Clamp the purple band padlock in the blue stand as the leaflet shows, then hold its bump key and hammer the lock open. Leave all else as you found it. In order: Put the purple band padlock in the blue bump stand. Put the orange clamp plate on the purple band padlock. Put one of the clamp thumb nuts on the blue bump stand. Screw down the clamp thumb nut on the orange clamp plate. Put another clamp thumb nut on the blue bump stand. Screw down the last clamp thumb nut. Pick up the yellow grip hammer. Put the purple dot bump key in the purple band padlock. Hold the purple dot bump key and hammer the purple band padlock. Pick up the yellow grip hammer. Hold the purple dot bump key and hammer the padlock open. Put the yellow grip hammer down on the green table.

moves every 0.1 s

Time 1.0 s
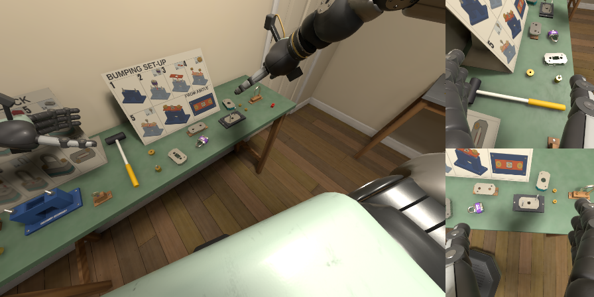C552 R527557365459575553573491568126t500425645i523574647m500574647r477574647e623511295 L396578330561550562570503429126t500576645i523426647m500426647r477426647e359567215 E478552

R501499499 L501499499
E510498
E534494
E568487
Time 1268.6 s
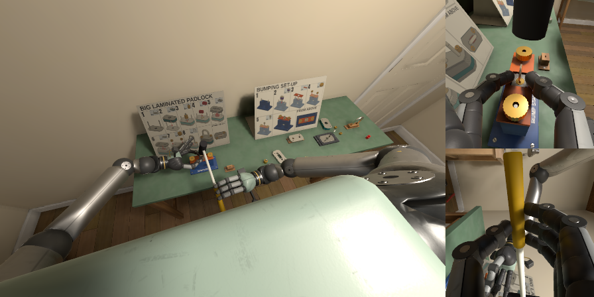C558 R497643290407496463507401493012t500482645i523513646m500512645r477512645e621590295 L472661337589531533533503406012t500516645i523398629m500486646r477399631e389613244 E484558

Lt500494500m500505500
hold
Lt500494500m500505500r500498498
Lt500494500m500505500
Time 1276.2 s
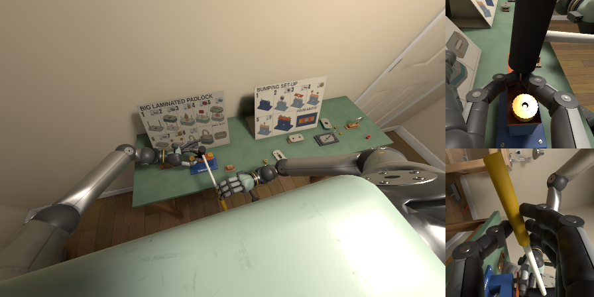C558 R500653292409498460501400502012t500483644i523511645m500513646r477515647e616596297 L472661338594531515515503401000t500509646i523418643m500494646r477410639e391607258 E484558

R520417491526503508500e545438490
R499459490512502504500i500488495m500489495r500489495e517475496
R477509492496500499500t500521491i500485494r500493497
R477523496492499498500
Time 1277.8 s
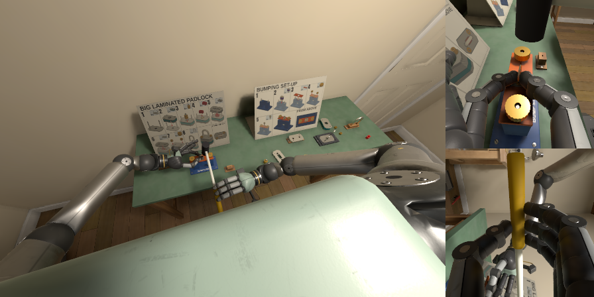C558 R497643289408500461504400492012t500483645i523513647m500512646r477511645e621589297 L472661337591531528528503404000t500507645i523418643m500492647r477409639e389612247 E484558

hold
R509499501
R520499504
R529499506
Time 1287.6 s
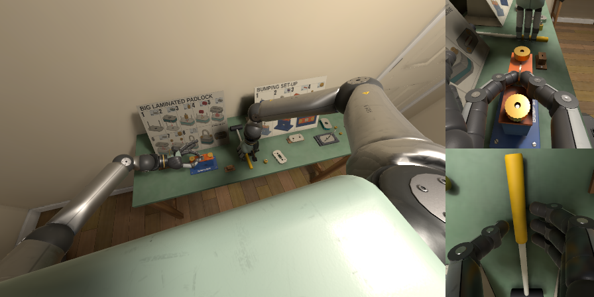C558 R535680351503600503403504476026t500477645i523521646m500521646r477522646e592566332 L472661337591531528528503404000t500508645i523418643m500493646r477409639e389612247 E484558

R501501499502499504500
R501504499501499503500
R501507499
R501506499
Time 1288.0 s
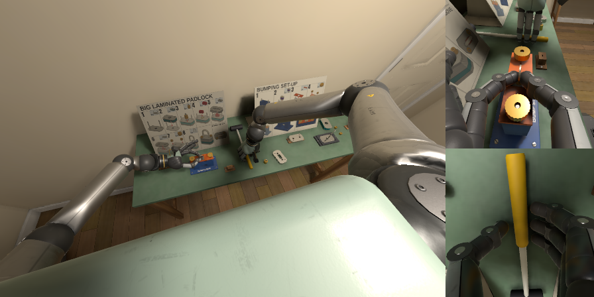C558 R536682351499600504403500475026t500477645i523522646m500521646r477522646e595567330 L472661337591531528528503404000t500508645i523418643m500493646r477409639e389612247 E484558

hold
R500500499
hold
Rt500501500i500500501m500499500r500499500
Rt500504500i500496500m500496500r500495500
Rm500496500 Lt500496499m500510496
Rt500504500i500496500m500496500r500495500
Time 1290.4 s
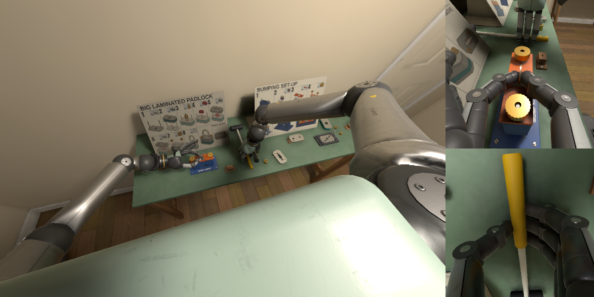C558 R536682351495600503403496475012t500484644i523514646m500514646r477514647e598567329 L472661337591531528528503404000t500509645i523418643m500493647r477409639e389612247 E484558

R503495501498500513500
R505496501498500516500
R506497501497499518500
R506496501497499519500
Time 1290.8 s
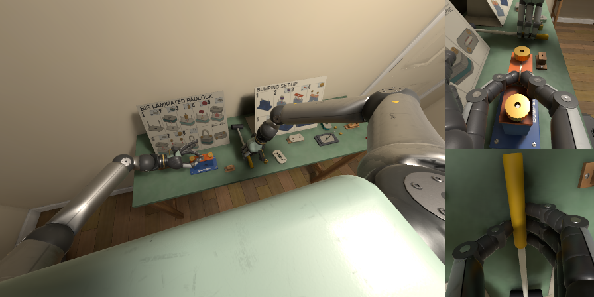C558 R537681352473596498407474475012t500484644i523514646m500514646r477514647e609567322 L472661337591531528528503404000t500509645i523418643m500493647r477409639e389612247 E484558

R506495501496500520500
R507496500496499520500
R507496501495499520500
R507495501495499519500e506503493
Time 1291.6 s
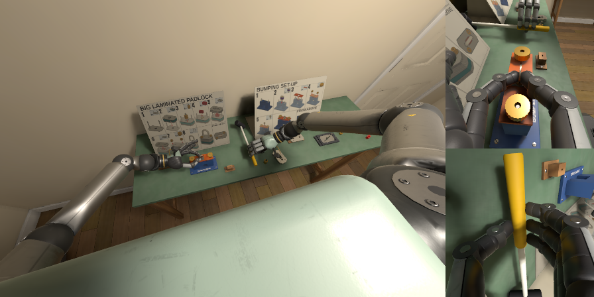C558 R541676353426565484437424484012t500484644i523514646m500514646r477514647e617571313 L472661337591531528528503404000t500509645i523418643m500493647r477409639e389612247 E484558

R506492500492500518500
R506491500491501517500
R505489501490501517500
R506489501490501517500
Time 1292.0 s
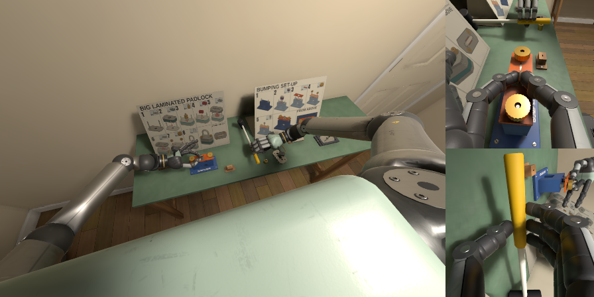C558 R544672354412541477459409497012t500484644i523514646m500514646r477513646e614578313 L472661337591531528528503404000t500509645i523418643m500493647r477409639e389612247 E484558

R505488501490502517500
R505486501490502517500
R505483499491502517500
R505478489495501515500
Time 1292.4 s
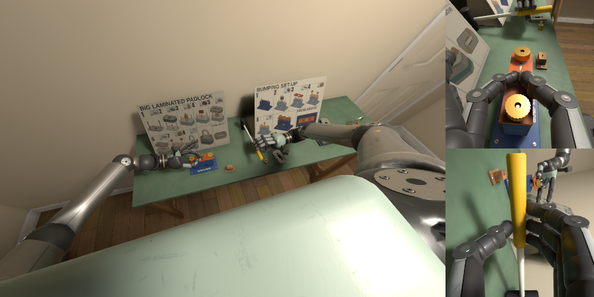C558 R546665355404514476483402512012t500484644i523515646m500514646r477513646e609588311 L472661337591531528528503404000t500509645i523418643m500493647r477409639e389612247 E484558

R505474476498500514500
R504474466502499509500i500488495m500488495
R503477459505498504500
R503479460506497502500
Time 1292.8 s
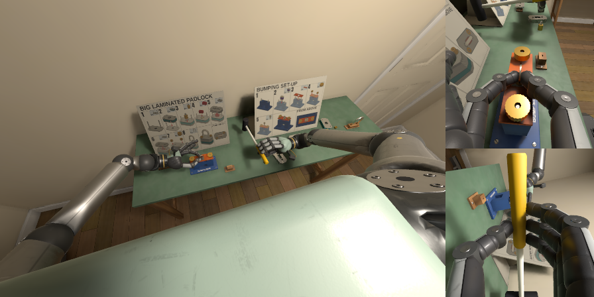C558 R548655342403501474496401511012t500484644i523515646m500514646r477513646e620584302 L471661337591531528528503404000t500509645i523418643m500493647r477409639e389612247 E484558

R502481463505497502500
R501484467505497502500
R501486470505498501500
R501487474504498501500
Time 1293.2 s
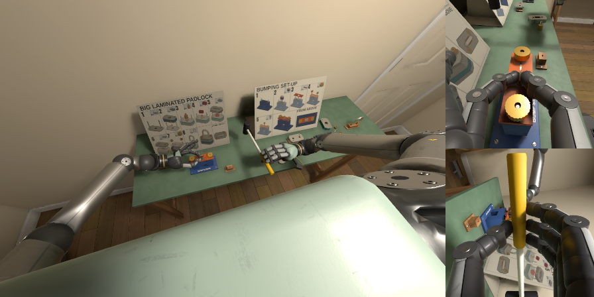C558 R549648328404501471498400504012t500484644i523515646m500514646r477512646e628575295 L472661337591531528528503404000t500509645i523418643m500493647r477409639e389612247 E484558

R502489477503498501500
R501491483503498501500
R500493486
hold
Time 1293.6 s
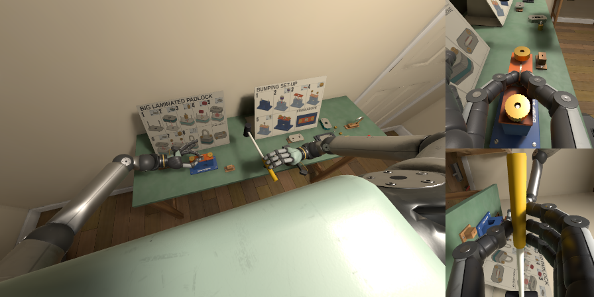C558 R550645320405501469499400501012t500484644i523515646m500514646r477512646e632570292 L472661337591531528528503404000t500509645i523418643m500493647r477409639e389612247 E484558

R500498496501500501500
hold
hold
R491499494502499500500
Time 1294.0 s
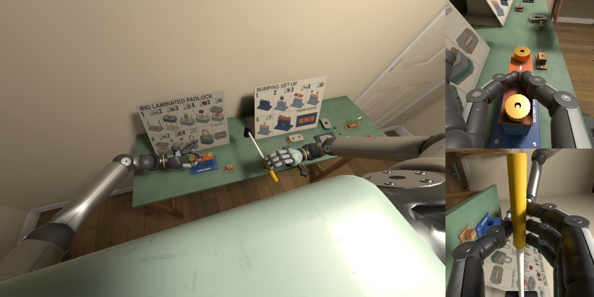C558 R550644319405501469499400500012t500484644i523515646m500514646r477512646e632570292 L472661337591531528528503404000t500509645i523418643m500493647r477409639e389612247 E484558

R481498488
R473497483503499500500
R469497480503499501500
R463497477504499501500
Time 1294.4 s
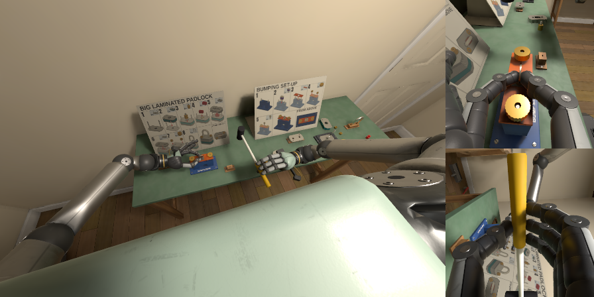C558 R540644313405501467500400497012t500484644i523515646m500514646r477512646e632571292 L472661337591531528528503404000t500509645i523418643m500493647r477409639e389612247 E484558

R458497474504499500500
R457495473504500500500
R458495474504500501500e495508505
R459496473504500501500
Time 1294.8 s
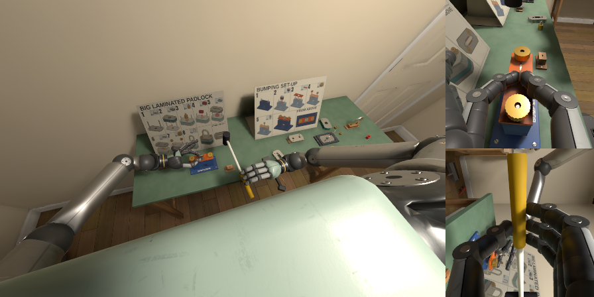C558 R521643302406502467501400492012t500484644i523515646m500514646r477512646e630574293 L472661337591531528528503404000t500509645i523418643m500493647r477409639e389612247 E484558

R461496476504500500500
R464497479
R468500484502500500500
R471502488
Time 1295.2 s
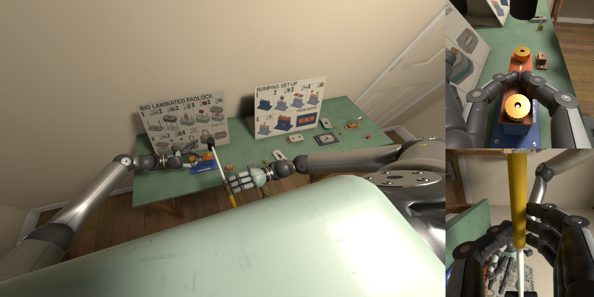C558 R506642293406503467501401489012t500484644i523515646m500514646r477512646e627581295 L472661337591531528528503404000t500509645i523418643m500493647r477409639e389612247 E484558

R474503492
R479503494
R486503496
R492501497
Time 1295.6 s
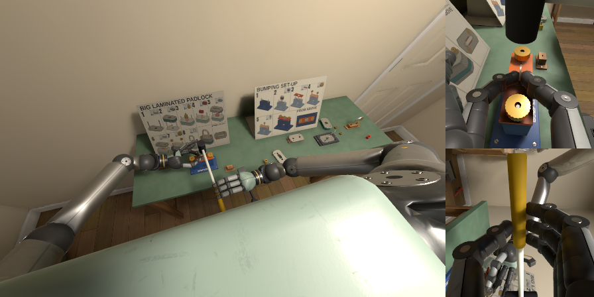C558 R496644291406503467501401489012t500484644i523515646m500514646r477512646e622587296 L472661337591531528528503404000t500509645i523418643m500493647r477409639e389612247 E484558

hold
hold
Rt500520491i500487495r500490496
R503500500
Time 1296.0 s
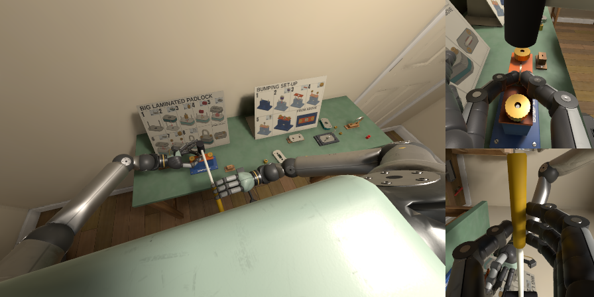C558 R496644291406503467501401489012t500484644i523515646m500513646r477512646e622588296 L472661337591531528528503404000t500509645i523418643m500493647r477409639e389612247 E484558

R514501502498500502500
R526501505496500504500
R532502507495500505500
R530502507495500505500
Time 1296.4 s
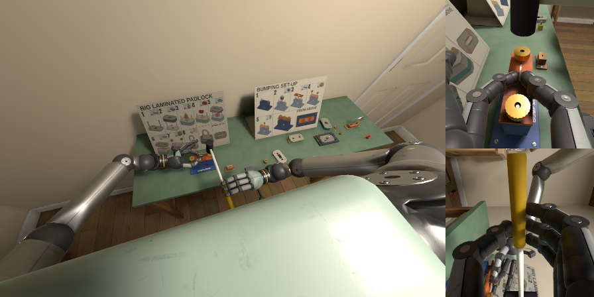C558 R507644293406496467506400495012t500484644i523515646m500513646r477512646e625585294 L472661337591531528528503404000t500509645i523418643m500493647r477409639e389612247 E484558

R518501504497500504500
hold
R500499499
hold
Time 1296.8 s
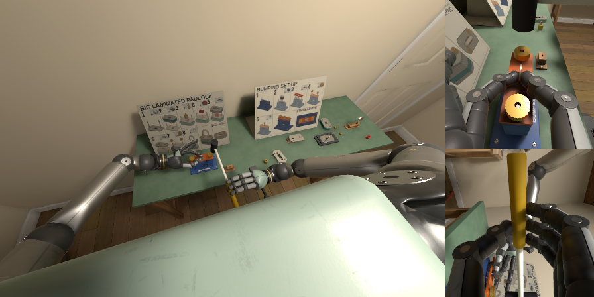C558 R510645294406493467508400497012t500484644i523515646m500513646r477512646e626585293 L472661337591531528528503404000t500509645i523418643m500493647r477409639e389612247 E484558

Lm500507497
Lt500499500m500502499
Lt500501500m500499500
hold
Lt500501500m500499500
Lt500501500
Lt500504500m500497500
Lt500507500i500493496m500494500r500496497
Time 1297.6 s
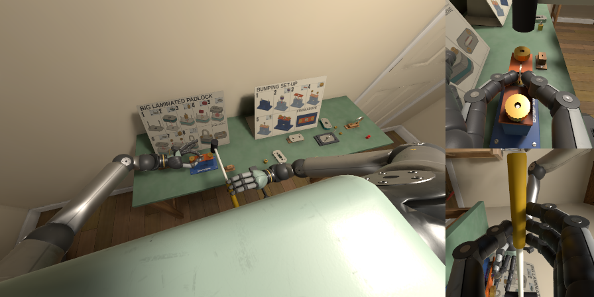C558 R510645294406493467508400497012t500484644i523515646m500513646r477512646e626584293 L472661337591531528528503404004t500512646i523418643m500490647r477409639e389612247 E484558

Lt500505500i500489494m500495500r500494496
Li500488493r500492493
Lt500501499i500487492r500492494
Li500490493r500493494
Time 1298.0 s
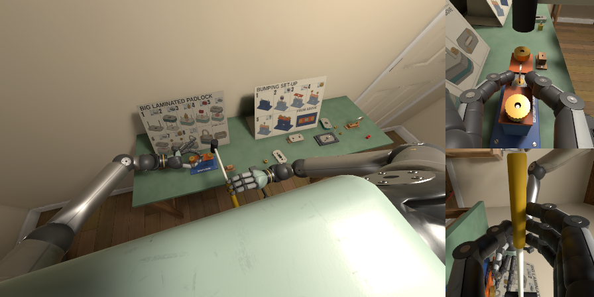C558 R510645294406493467508400497012t500484644i523515646m500513646r477512646e626584293 L472661337591531528528503404012t500516645i523403634m500486647r477401633e389612247 E484558

Li500493494r500495496
hold
Li500499498
Li500498498
Li500498498
hold
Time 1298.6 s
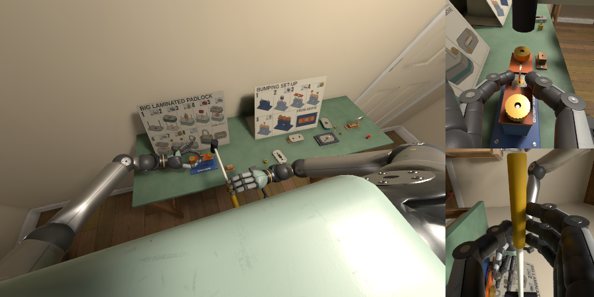C558 R510645294406493467508400497012t500484644i523515646m500513646r477512646e626584293 L472661337591531528528503404012t500516645i523402633m500486647r477398629e389612247 E484558

hold
L500498499499497507500i500495495
L501497498497495515500e491493495
L502497498496496518500
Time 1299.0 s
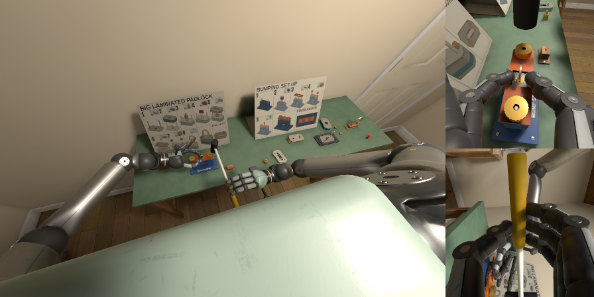C558 R510645294406493467508400497012t500484644i523515646m500513646r477512646e626585293 L472661337584544530532505405012t500516645i523402634m500486647r477398629e387611246 E484558

L502497499496499518500
L501497499495500519500
L501498499495500517500
L500499499497500510500
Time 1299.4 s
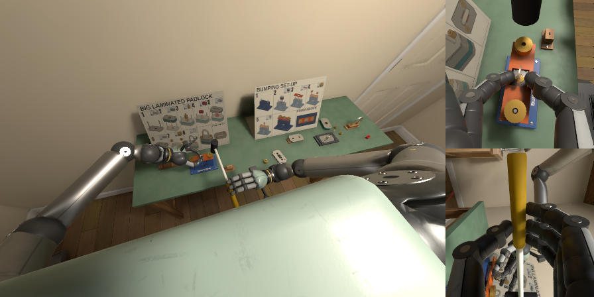C558 R510645294406493467508400497012t500484644i523515646m500513646r477512646e625585293 L472660337570566527531507405012t500516645i523402633m500486647r477398629e386607252 E484558

hold
L499501498t500501501
hold
Rm500488495r500491497
R499499499
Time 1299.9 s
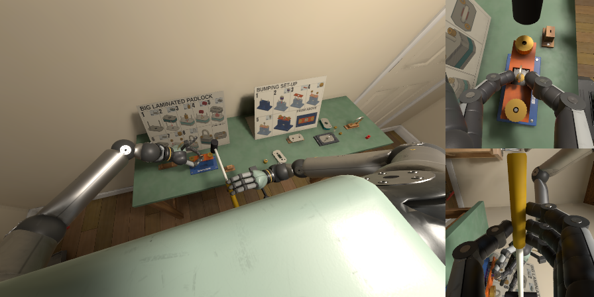C558 R510645294406493467508400497012t500484644i523515646m500513646r477512646e625585293 L472660337570567527531507405012t500515645i523402633m500486647r477398629e386606253 E484558

hold
hold
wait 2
L502501499500500502500
L505500500500500504500
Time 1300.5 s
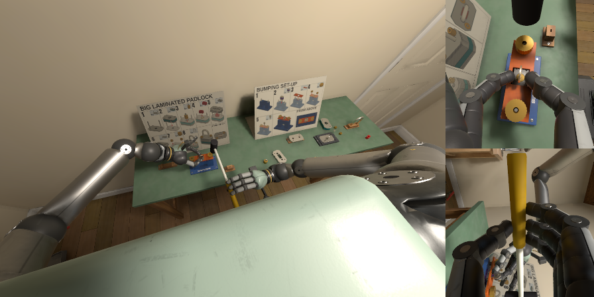C558 R510645294406493467508400497012t500484644i523515646m500513646r477512646e625585294 L472660338568568527531507405012t500515645i523402633m500486647r477398629e386606254 E484558

hold
Lt500502501
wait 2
L502501498
L502500498500499499500
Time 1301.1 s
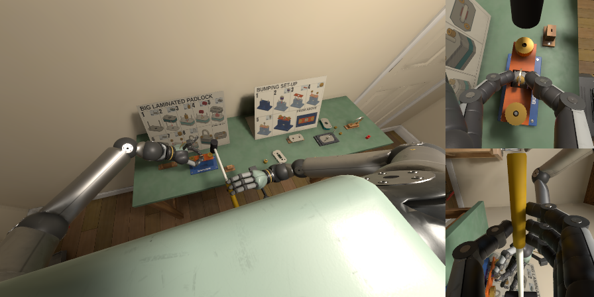C558 R510645294406493467508400497012t500484644i523515646m500513646r477512646e625585293 L473660338567569527530508405012t500515645i523402633m500486647r477398629e387606255 E484558

hold
L501500499t500503500
hold
hold
Lt500499501m500503500
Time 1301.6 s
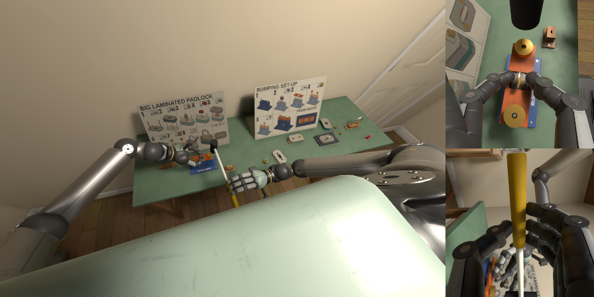C558 R510645294406493467508400497012t500484644i523515646m500513646r477512646e625585293 L474660337567569527531507405013t500516645i523402633m500486647r477398629e387606254 E484558

Lt500496501m500506500
Lt500496500
Lt500494500m500506500
Lt500494500m500506500
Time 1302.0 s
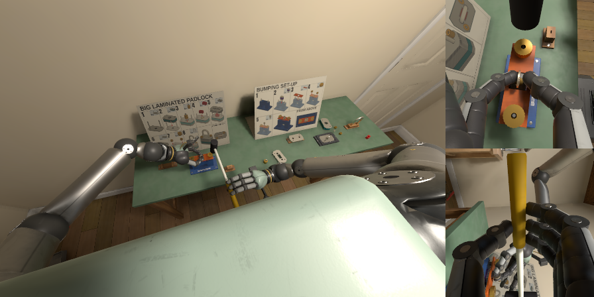C558 R510645294406493467508400497012t500484644i523515646m500513646r477512646e625585293 L474660337567569527531507405003t500512645i523402633m500491647r477398629e387606254 E484558

Lt500494500m500501500
Lt500495500m500500499
Lt500494497i500496496m500512494
Lt500487492i500499499m500526486r500503503
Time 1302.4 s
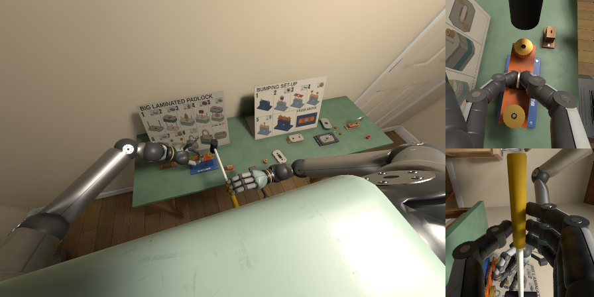C558 R510645294406493467508400497012t500484644i523515646m500513646r477512646e625585293 L474660337567569527531507405000t500508645i523402634m500493647r477398630e387606254 E484558

Lt500480488i500502502m500535478r500507506
Lt500480488i500504503m500534478r500508506
Li500505503r500507506
Li500505503r500506505
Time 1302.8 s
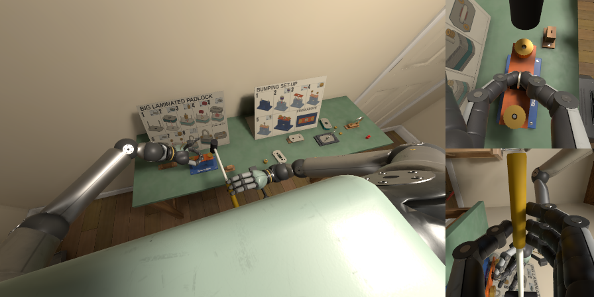C558 R510645294406493467508400497012t500484644i523515646m500513646r477512646e625585293 L474660337567569527531507405000t500507644i523408638m500494646r477406636e387606254 E484558

Li500506504r500507504
Ri500486494 Li500507504r500505503
L499497498
L499494498i500505503
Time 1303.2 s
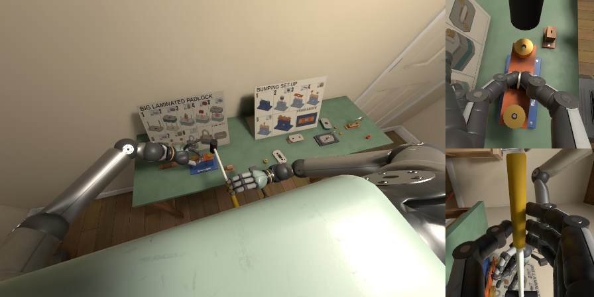C558 R510645294406493467508400497012t500483644i523514646m500513646r477512646e625585293 L474660337567569527531507405000t500507644i523415642m500494646r477416643e387606254 E484558

L500493498i500505503
hold
hold
hold
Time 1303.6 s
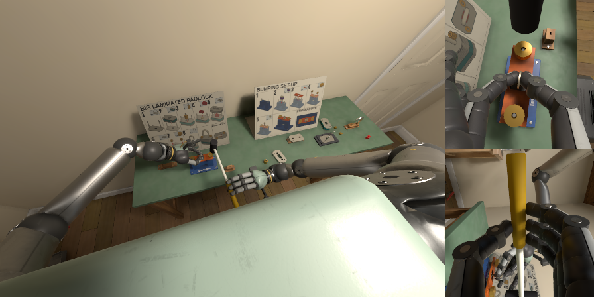C558 R510645294406493467508400497012t500483644i523514646m500513646r477512646e625585293 L474658337567569528531507405000t500507644i523419644m500494646r477416643e387606254 E484558

hold
L499497499
L499494499
hold
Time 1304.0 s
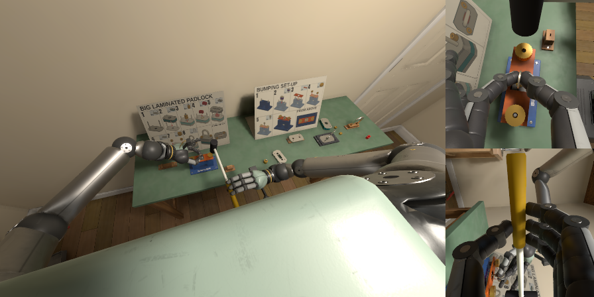C558 R510645294406493467508400497012t500483644i523514646m500513646r477512646e625585293 L474657337567569528531507405000t500507644i523420645m500494646r477416643e386606254 E484558

L500498498
hold
hold
L499497499
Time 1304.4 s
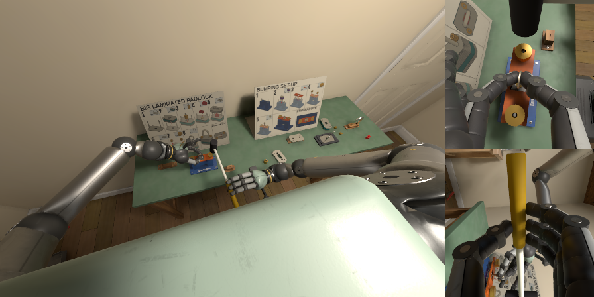C558 R510645294406493467508400497012t500483644i523514646m500513646r477512646e625585293 L474657337567569527531507405000t500507644i523420645m500494646r477416643e386606254 E484558

L499494498
L500492498
L500493499
hold
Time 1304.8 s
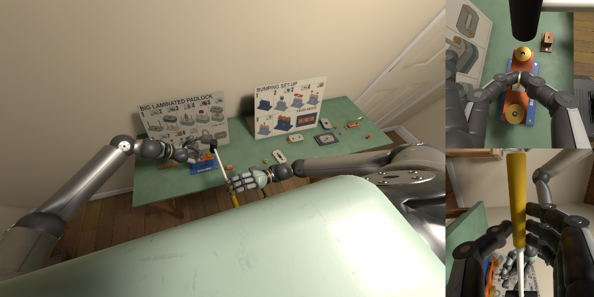C558 R510645294406493467508400497012t500483644i523514646m500513646r477512646e625585293 L474654337567569528531507405000t500507644i523420645m500494646r477416643e386605255 E484558

L500498499
hold
hold
L499502499
L499505499
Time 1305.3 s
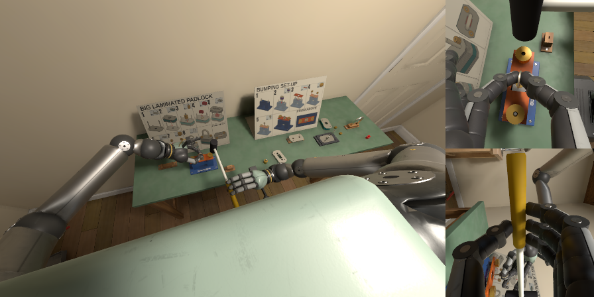C558 R510645294406493467508400497012t500483644i523514646m500513646r477512646e625585293 L474655337567569527531507405000t500507644i523420645m500494646r477416643e386605255 E484558

hold
hold
hold
L500501499
L500502499
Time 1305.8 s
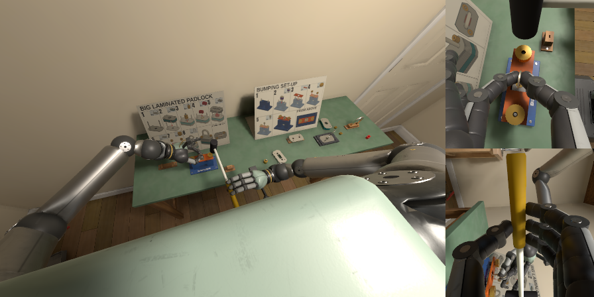C558 R510645294406493467508400497012t500483644i523514646m500513646r477512646e625585293 L474656337567569527531507405000t500507644i523420645m500494646r477416643e386605255 E484558

hold
L499500498
hold
hold
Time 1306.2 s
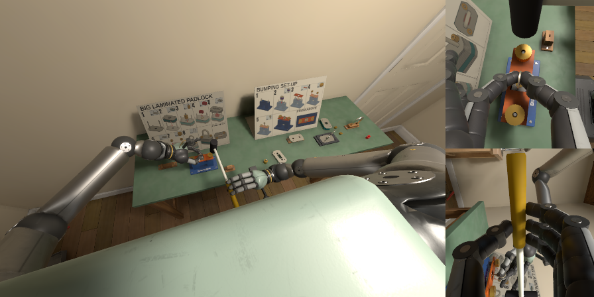C558 R510645294406493467508400497012t500483644i523514646m500513646r477512646e625585293 L474656337567569527531507405000t500507644i523420645m500494646r477416643e386606254 E484558

L500501499
hold
L500501498
L499500498
